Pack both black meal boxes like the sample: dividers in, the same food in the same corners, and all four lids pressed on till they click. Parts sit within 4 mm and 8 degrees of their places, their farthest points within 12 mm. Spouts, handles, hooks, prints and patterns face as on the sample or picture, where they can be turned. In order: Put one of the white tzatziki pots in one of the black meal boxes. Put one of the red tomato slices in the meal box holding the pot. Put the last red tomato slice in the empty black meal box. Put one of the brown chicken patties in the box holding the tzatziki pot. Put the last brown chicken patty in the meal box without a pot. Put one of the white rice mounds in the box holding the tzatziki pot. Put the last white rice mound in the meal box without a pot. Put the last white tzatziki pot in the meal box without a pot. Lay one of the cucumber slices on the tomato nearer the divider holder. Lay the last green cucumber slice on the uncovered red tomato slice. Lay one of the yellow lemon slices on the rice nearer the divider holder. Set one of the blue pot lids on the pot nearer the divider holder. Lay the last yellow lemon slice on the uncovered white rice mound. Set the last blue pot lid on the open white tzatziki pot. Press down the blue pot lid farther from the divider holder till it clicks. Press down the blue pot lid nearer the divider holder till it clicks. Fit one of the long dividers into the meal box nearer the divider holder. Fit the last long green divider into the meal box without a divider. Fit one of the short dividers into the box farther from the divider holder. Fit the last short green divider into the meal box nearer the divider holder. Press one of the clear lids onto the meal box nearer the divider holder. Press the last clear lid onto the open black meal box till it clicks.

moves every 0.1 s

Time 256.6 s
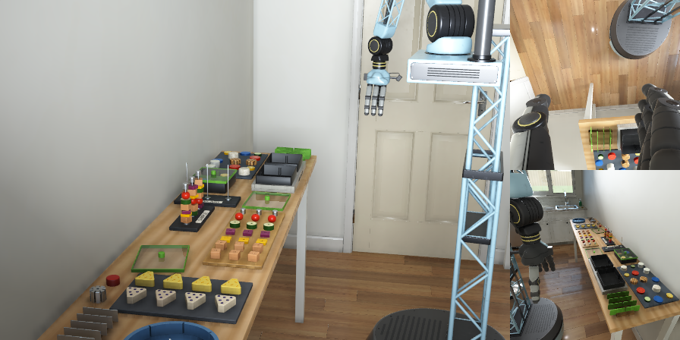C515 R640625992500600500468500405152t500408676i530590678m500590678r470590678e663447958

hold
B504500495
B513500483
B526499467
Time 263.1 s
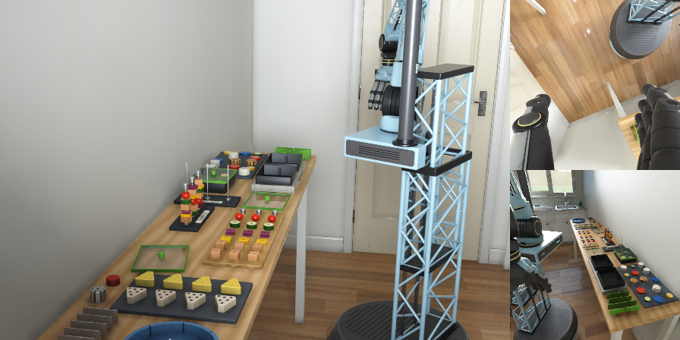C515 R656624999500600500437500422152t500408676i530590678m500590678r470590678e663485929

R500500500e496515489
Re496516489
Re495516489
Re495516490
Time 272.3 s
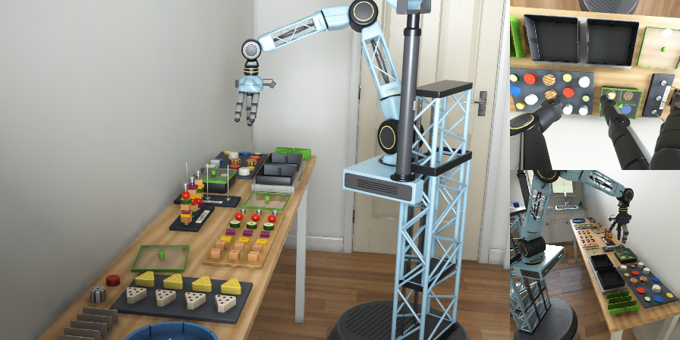C515 R498624931500600500482500402059t500438676i530626655m500520691r470626655e609521929

R477524522497503502500
R471529528497504503500
R466534532496505503500
R463537534496506504500
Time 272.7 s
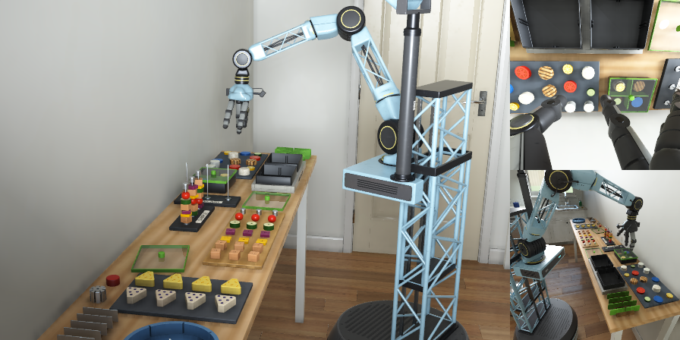C515 R486637942497600494476494403059t500437676i530626655m500520691r470626655e598531942

R463538536496505504500
R464537535497505505500
R463537535497505505500
R464537534497505505500
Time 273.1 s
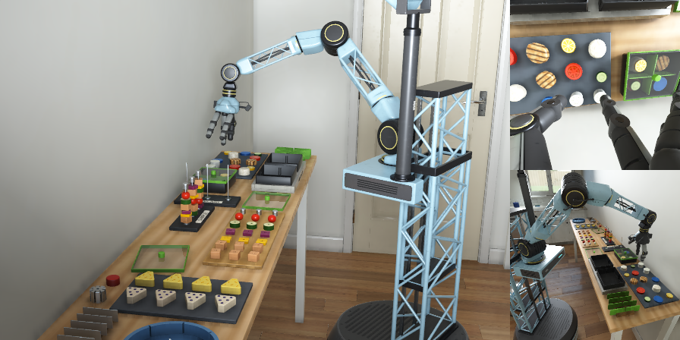C515 R469653957491599489469487406059t500437676i530626655m500520691r470626655e585547954

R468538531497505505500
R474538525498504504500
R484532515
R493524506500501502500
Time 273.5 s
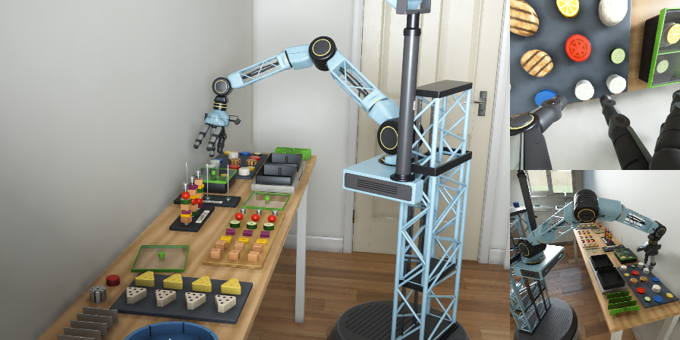C515 R458669968487598486465482408059t500437676i530626655m500520691r470626655e575562962

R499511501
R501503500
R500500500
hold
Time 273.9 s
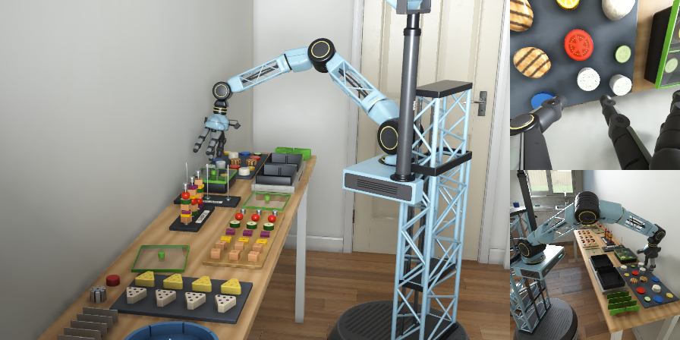C515 R457672968485598486465481408059t500437676i530626655m500520691r470626655e575563962

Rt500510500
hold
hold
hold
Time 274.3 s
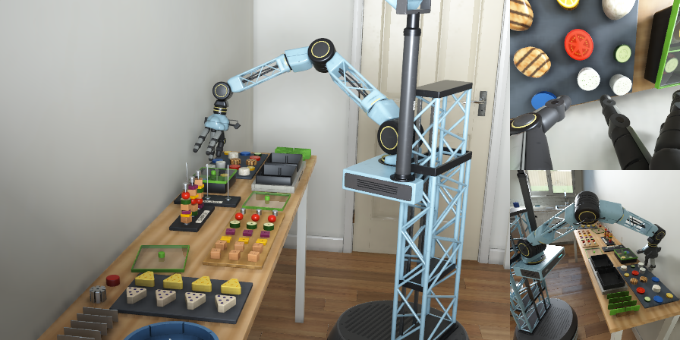C515 R457672968485598486465481408051t500446676i530626655m500520691r470626655e575563962

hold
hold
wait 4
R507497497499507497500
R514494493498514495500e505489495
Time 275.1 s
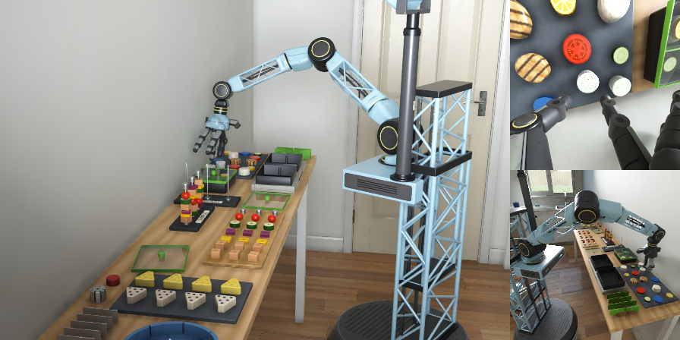C515 R459671967487598486457481411049t500447676i530626655m500520691r470626655e575562962

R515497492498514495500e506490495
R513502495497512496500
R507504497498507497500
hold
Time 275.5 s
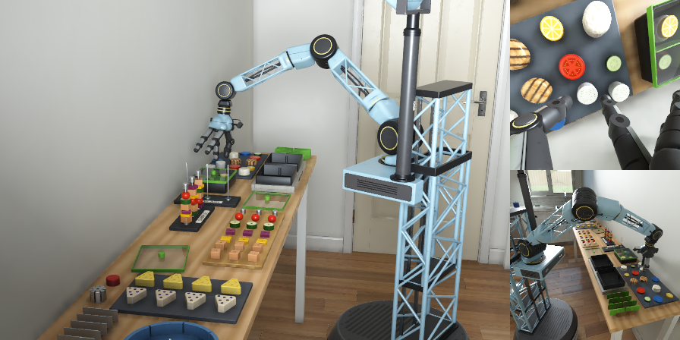C515 R464672965490598485444482419049t500447676i530626655m500520691r470626655e577559960

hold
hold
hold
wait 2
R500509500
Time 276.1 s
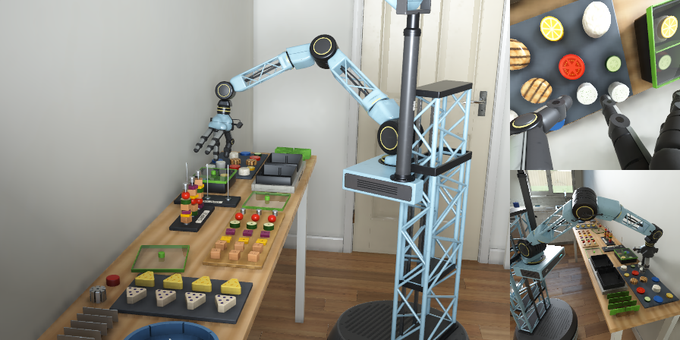C515 R464672965490598485444482419049t500447676i530626655m500520691r470626655e577559960

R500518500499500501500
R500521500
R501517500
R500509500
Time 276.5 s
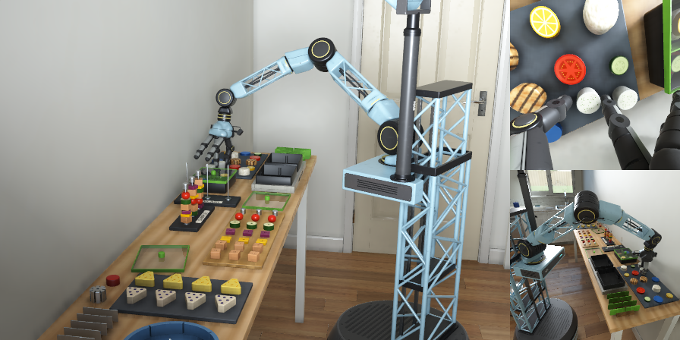C515 R464680965489598484445480419049t500447676i530626655m500520691r470626655e576562962

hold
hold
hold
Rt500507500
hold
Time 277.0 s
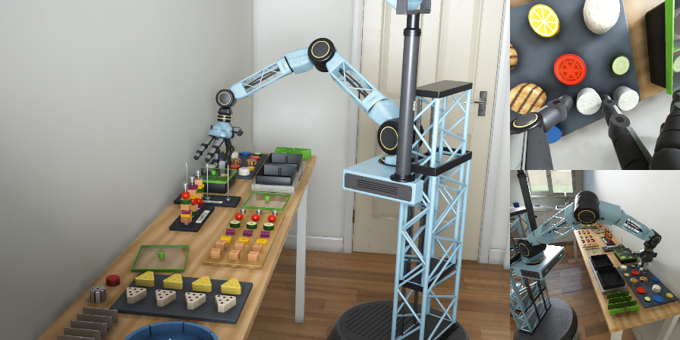C515 R464680965489598484445481419046t500450676i530626655m500520691r470626655e575563962

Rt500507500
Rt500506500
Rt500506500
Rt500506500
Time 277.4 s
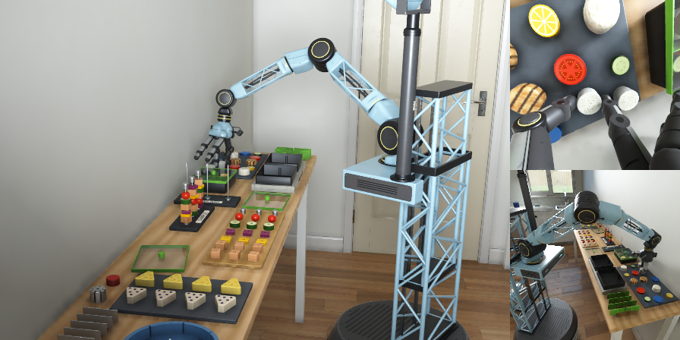C515 R464680965489598484445481419040t500456676i530626655m500520691r470626655e575563962

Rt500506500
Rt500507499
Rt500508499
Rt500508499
